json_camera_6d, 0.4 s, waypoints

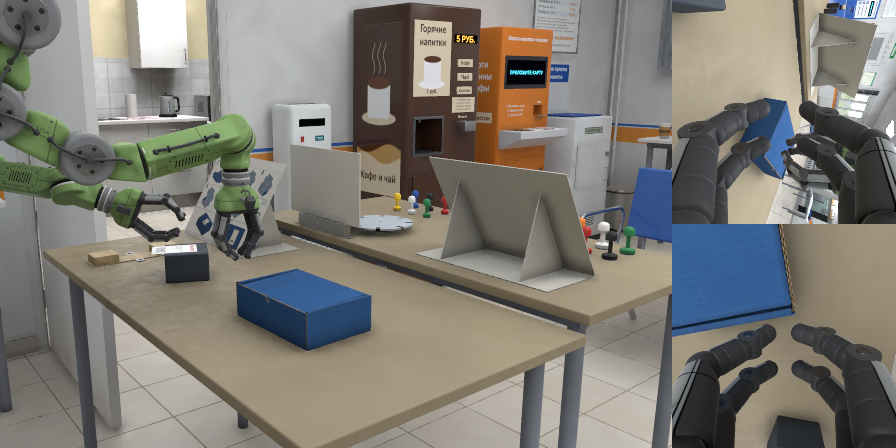R -214 60 1438, 0 98 22, -86 11 -50, 12, tips 18 -14 147, 18 14 147, -18 14 147, -18 -14 147. L -376 -1 1547, 92 33 23, 37 -92 -14, 24, tips 18 20 146, 18 -20 147, -18 -20 146, -18 20 147. Base. Camera 510, 0 -98 -22
{"right": {"position": [-0.214, 0.060, 1.438], "rotation": [0.508, 0.189, -0.840, -0.861, 0.110, -0.496], "gripper": 0.012, "thumb": [0.018, -0.014, 0.147], "index": [0.018, 0.014, 0.147], "middle": [-0.018, 0.014, 0.147], "ring": [-0.018, -0.014, 0.147]}, "left": {"position": [-0.376, -0.001, 1.547], "rotation": [-0.160, -0.212, 0.964, 0.367, -0.919, -0.141], "gripper": 0.024, "thumb": [0.018, 0.020, 0.146], "index": [0.018, -0.020, 0.147], "middle": [-0.018, -0.020, 0.146], "ring": [-0.018, 0.020, 0.147]}, "base": [0.000, 0.000, 0.000]}

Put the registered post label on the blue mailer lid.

{"right": {"position": [-0.216, 0.060, 1.438], "rotation": [0.510, 0.185, -0.840, -0.860, 0.113, -0.497], "gripper": 0.011, "thumb": [0.018, -0.014, 0.147], "index": [0.018, 0.014, 0.147], "middle": [-0.018, 0.014, 0.147], "ring": [-0.018, -0.014, 0.147]}, "left": {"position": [-0.378, -0.001, 1.548], "rotation": [-0.160, -0.211, 0.964, 0.370, -0.918, -0.140], "gripper": 0.024, "thumb": [0.018, 0.020, 0.147], "index": [0.018, -0.020, 0.147], "middle": [-0.018, -0.020, 0.147], "ring": [-0.018, 0.020, 0.147]}, "base": [-0.051, 0.094, 0.053]}
